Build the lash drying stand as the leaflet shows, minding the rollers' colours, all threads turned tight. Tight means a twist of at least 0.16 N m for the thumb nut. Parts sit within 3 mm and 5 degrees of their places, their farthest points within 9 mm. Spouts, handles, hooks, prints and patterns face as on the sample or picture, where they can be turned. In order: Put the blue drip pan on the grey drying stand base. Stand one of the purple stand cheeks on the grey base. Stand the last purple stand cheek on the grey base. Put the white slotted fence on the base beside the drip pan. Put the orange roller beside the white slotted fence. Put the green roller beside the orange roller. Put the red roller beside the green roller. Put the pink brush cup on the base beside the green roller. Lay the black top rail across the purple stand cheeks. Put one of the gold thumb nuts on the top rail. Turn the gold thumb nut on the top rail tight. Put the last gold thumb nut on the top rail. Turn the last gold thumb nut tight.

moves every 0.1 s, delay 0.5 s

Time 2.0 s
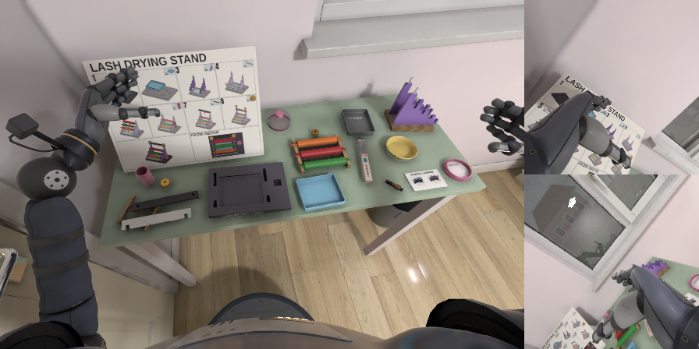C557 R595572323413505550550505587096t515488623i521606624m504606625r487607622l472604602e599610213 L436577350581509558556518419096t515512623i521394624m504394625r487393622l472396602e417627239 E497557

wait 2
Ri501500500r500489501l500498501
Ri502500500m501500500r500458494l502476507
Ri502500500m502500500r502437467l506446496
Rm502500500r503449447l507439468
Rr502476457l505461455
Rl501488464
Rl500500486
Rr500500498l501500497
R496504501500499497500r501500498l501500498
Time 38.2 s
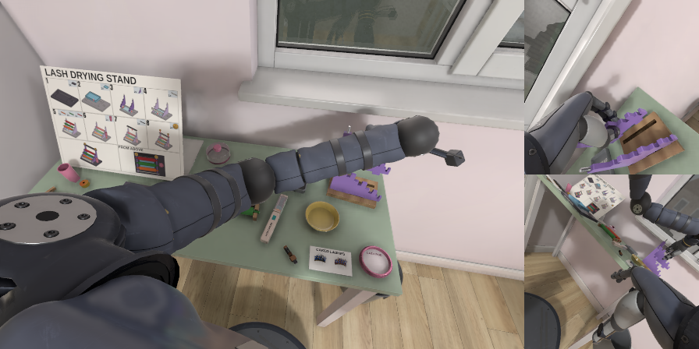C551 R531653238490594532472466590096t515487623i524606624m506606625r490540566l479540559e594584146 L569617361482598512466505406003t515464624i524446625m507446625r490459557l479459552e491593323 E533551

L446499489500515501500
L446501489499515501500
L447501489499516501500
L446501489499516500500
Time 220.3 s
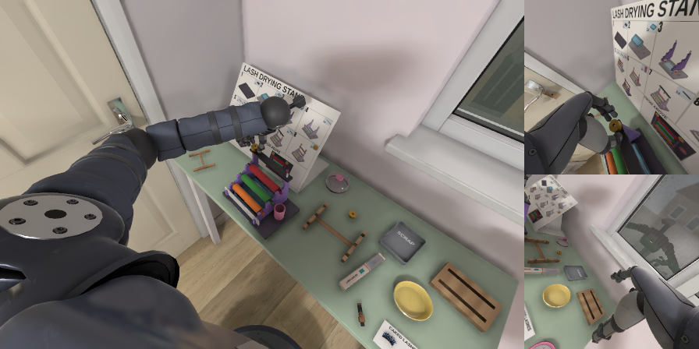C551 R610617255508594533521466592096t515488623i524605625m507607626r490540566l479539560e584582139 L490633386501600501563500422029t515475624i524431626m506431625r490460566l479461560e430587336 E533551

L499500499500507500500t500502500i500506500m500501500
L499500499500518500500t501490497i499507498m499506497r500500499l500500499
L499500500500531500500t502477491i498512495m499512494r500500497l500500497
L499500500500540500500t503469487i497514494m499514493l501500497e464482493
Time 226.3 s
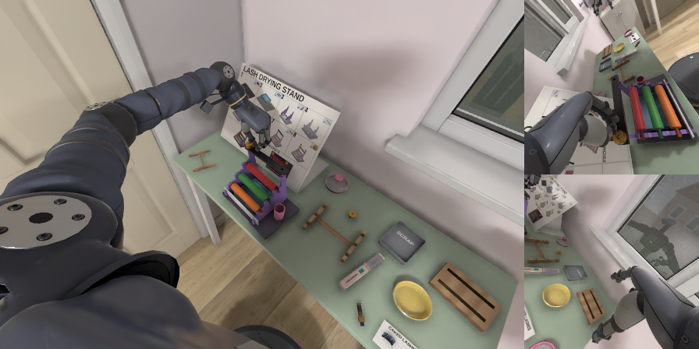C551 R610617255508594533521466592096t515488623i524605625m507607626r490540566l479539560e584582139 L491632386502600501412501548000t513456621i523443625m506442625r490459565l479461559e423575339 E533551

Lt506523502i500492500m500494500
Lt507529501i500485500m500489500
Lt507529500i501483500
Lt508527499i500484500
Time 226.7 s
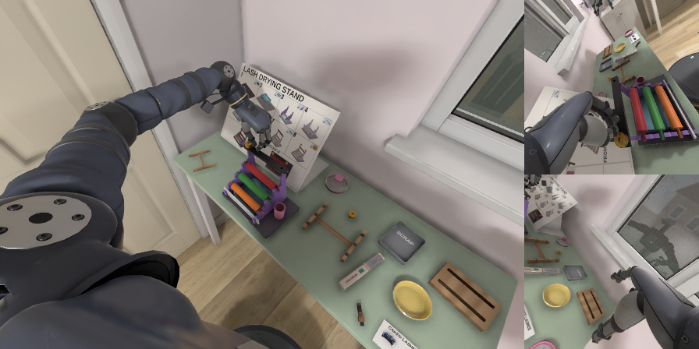C551 R610617255508594533521466592096t515488623i524605625m507607626r490540566l479539560e584582139 L491631386502600501412501548004t513461624i524442626m506442625r490460566l478461560e423575339 E533551

Li500486501
Lt507521500i500488502
Lt508519501
Lt509518501i501491503
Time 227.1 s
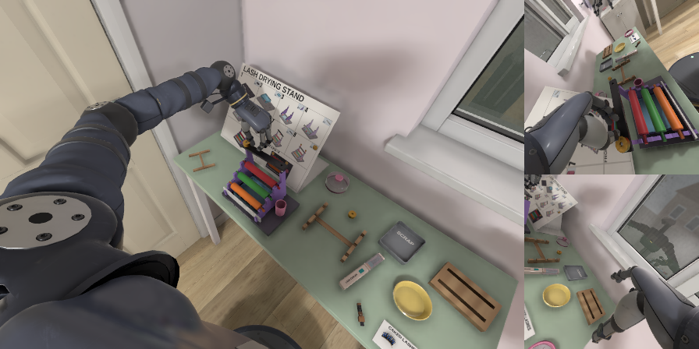C551 R610617255508594533521466592096t515488623i524605625m507607626r490540566l479539560e584582139 L492631386502600501412501548017t513470624i524438624m506437625r490460566l478461560e423575339 E533551

Lt507518501i501491503
Lt507517501
hold
Lt506516501i501491502
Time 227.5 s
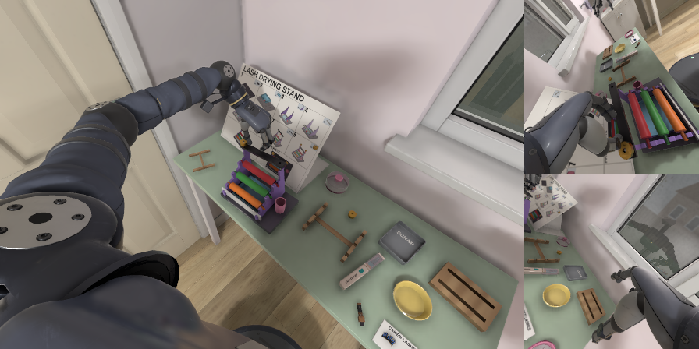C551 R610617255508594533521466592096t515488623i524605625m507607626r490540566l479539560e584582139 L492631386503600500413502548033t515478623i523430623m506431625r490460566l478461560e424575339 E533551

Lt506516502
Lt506515502i502491502
hold
Li502492502
Lt505514501
Li502493502
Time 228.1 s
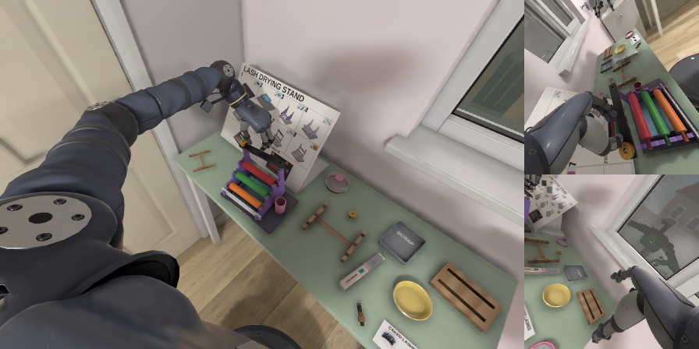C551 R610617255508594533521466592096t515488623i524605625m507607626r490540566l479539560e584582139 L492631386503600500413503548033t516478624i523430625m506431625r490460566l478461560e424575339 E533551

hold
Lt504513500i501494501
hold
Lt503512500
L494508499
L495508498i502495500
L497508497t503511500i502495500
L498508497
L499508497t503509501i501495501
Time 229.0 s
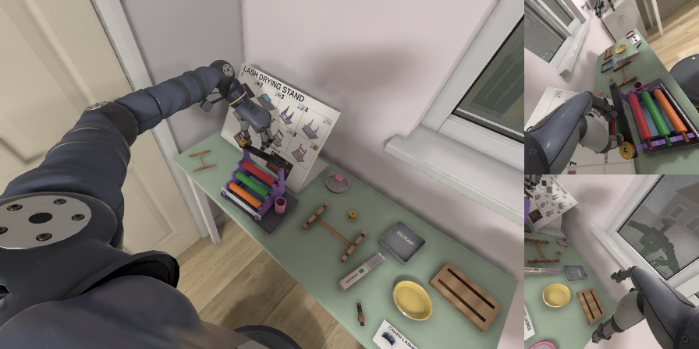C551 R610617255508594534521466592096t515488623i524605625m507607626r490540566l479539560e584582139 L492631386503600500412503548032t516478625i524429626m506431625r490460566l478461560e424575339 E533551

L500507497t504508501i501496501
L500506496t504507501
L501506496t505505501i500497501
L502504497t503503500i500499500
L503503497t502501500
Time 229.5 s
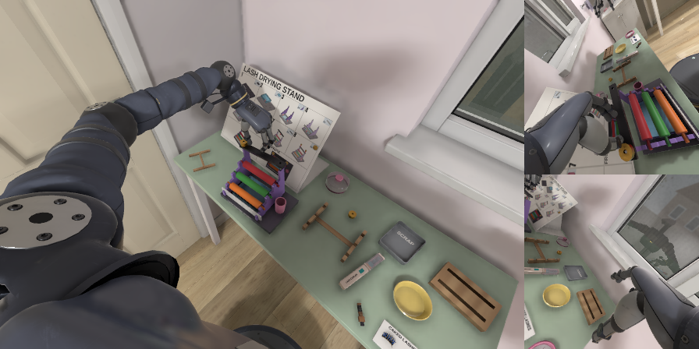C551 R610617255508594533521466592096t515488623i524605625m507607626r490540566l479539560e584582139 L492631385503600500412502548034t515479624i524429625m506431625r490460566l478461560e424575339 E533551

L503503497t501500500i500501500
L504502498t499498500
L503501498t498497500i500501500
Lt497496500i499502500
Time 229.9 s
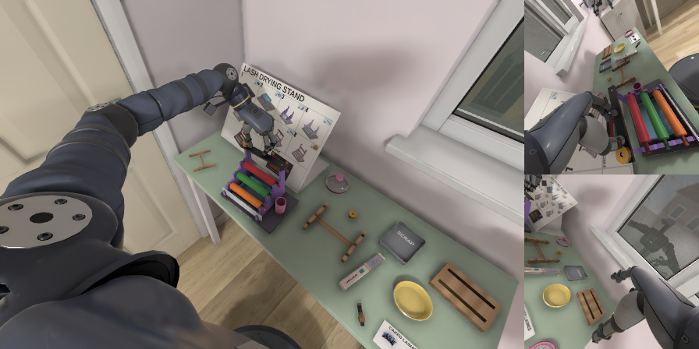C551 R610617255508594533521466592096t515488623i524605625m507607626r490540566l479539560e584582139 L494632384502600501412501548038t517482625i525427626m506431625r490460566l478461560e424575339 E533551

Lt498495499i499502499
hold
hold
Lt499499500
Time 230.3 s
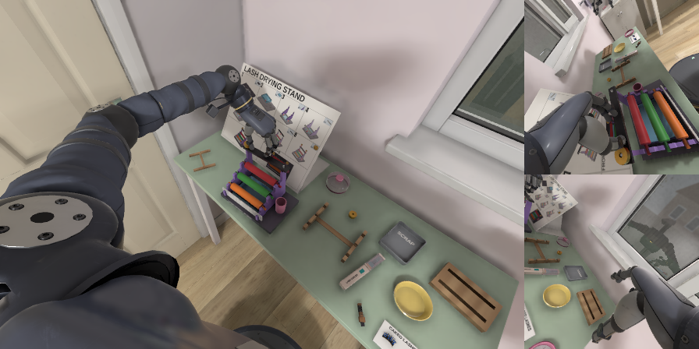C551 R610617255508594533521466592096t515488623i524605625m507607626r490540566l479539560e584582139 L495633383501600500412501548037t518482625i524428626m506431625r490460566l478461560e424576339 E533551

hold
hold
hold
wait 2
L501501500
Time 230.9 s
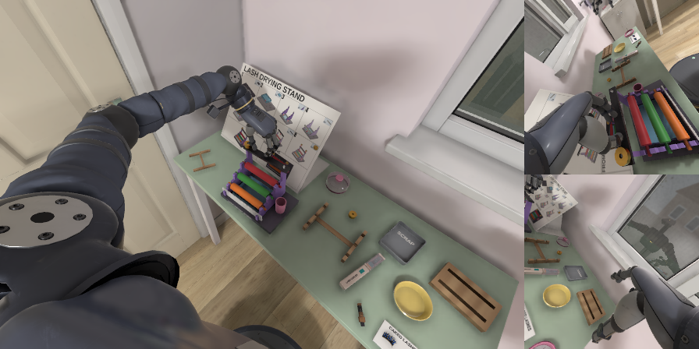C551 R610617255508594533521466592096t515488623i524605625m507607626r490540566l479539560e584582139 L496633382501600501412501548030t515476624i523431625m506431625r490460566l478461560e424576339 E533551

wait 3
R495497509500499500500t500509502i500494501m500495500 L499495500t500501500i500499500m500499500
R489495520501497500500i500494501 L499489500500499500500
R484492531501496500500t500508501i500496500 L497484502500496500500
R480490538501495500500t500504500i500502499m500496500 L494483504500493500500
R479489539501495500500t500503499i500504498m500496499 L490488507500489500500
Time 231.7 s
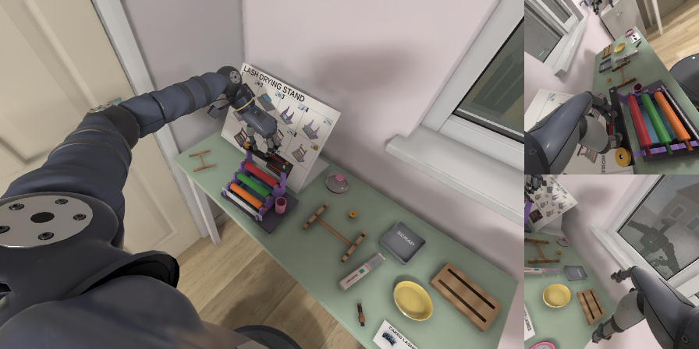C551 R610617255508594533521466592096t515488623i524605625m507607626r490540566l479539560e584582139 L496633382501600501412501548030t515475624i523431625m506431625r490460566l478461560e424576339 E533551

R479490538501495500500t500503500i500504498m500496500 L488495509499486500500
R478490538501495500500t500504500i500509498m500495500e523518544 L487499508499485501500
R479489539502495501500t500505500m500495500e515527548 L486500508499485501500
R479489540502495501500m500495500e509530552 L487501508500485500500
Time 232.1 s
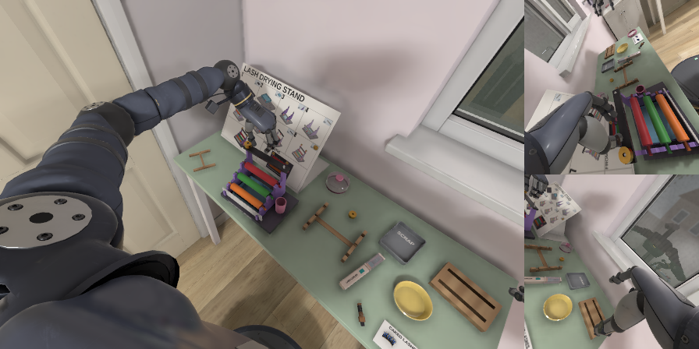C551 R605614265506594535517465592086t515497625i524595627m507602626r490540566l479539560e591585145 L495628383501600501410501544031t515476624i523430625m506430625r490460566l478461560e423574339 E533551

R478489540502494500500t500504500m500495500e504529555 L487502508500485500500
R478488541502494500500t499505500m500495500e501525556 L491505506500489500500
R478488541502495500500m500495500 L496507503
R478489541501495500500t500504500m500495500 L499505501500499500500
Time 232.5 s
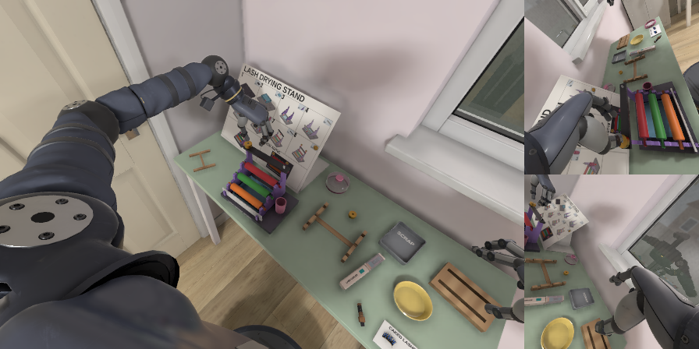C551 R595610282504593536510464593081t515501625i523598627m506596625r490540566l479539560e605590163 L490626386500600500403500524031t515476624i523430625m506430625r490460566l478461560e417572337 E533551

R478489540501494500500t500504500m500495500
R478489540502494501500m500495500
R478489539502495501500t500503500m500495500
R479489539502495500500t500503500m500495500
